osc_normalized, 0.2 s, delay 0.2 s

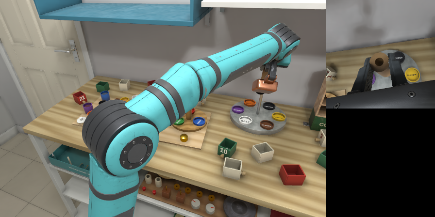R 693 -564 246, 70 -18 -70, -25 -97 0, 27. Camera -154 -244 641, 82 10 -57, 8 -100 -6

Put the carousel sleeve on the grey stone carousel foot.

[-0.003, -0.001, -0.203, 0.004, 0.000, -0.007, 0.98]
